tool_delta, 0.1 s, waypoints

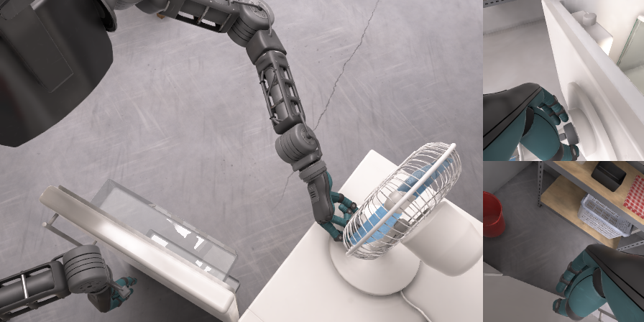R -279 1022 127, 38 85 38, -53 53 -66, 11, tips 15 34 125, 21 59 125, 4 60 125, -12 60 122. L 249 906 254, 89 35 -31, 33 0 94, 41, tips 18 -23 125, 22 -77 126, 7 -81 125, -10 -40 66. Camera 1810, -1 91 41, 100 1 0

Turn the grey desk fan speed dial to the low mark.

R500500500500500500499t500501500i500500500m500499501r500500500 L500500500500500500475t503479497i500512498m500500500r500500500
